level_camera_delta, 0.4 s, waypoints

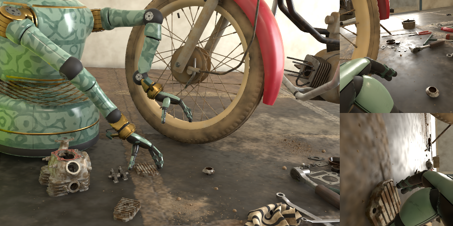R -44 561 1296, 17 85 -51, 95 1 32, 81, tips 13 -11 103, 18 89 104, 3 90 105. L 53 423 1397, 25 78 -58, -94 6 -32, 81, tips 13 10 103, 18 -87 105, 3 -90 105. Camera 576, 2 28 96, 100 -7 0

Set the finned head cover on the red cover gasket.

R501501500500500500492t500512502i500491501m500490500 L500500500t500500500i500499499m500500500
